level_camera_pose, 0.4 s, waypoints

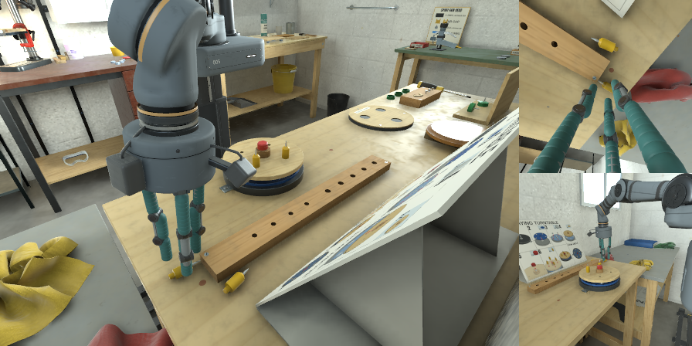R -122 318 280, -9 99 -6, 42 -2 -91, 35. Base. Camera 1213, -1 54 84, 100 3 0
R470579320491599494542498409035 B500500500

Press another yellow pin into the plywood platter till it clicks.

R470582320491599494542498409035
